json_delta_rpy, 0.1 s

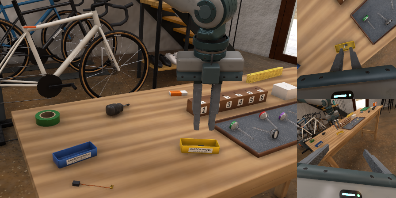R 686 -13 193, 4 92 -40, 90 -20 -38, 128. L 637 506 76, 6 12 -99, 99 10 8, 22. Camera 594 -106 388, -13 91 -40, 98 17 6

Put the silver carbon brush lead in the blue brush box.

{"left": {"position": {"x": 2.6, "y": -1.3, "z": -3.7}, "rotation": {"roll": -0.5, "pitch": 0.8, "yaw": 1.3}}}
